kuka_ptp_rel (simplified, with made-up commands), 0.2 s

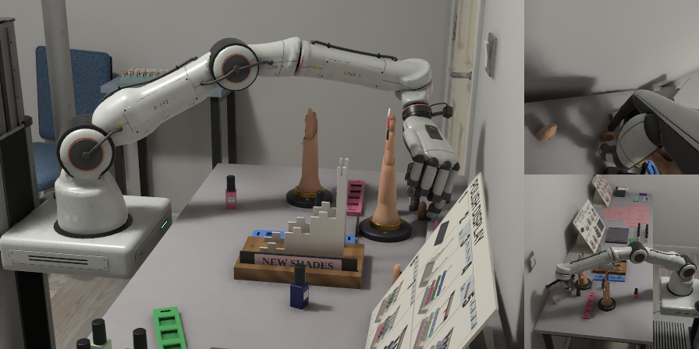R joints -21 57 46 -71 101 48, 774 129 29, -21 -14 -97, 55 -83 0, 17, tips 21 38 177, 22 91 178, 9 62 105, -14 58 94, -31 56 84. Torso joints 389. Base. Camera 694 -1384 627, -17 93 -33, 98 18 -1

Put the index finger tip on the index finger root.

GRIP(10.9)
SET_thumb({thumb_x 0.2, thumb_y 2.3, thumb_z 0.0})
SET_index({index_x 0.0, index_y -1.4, index_z 0.4})
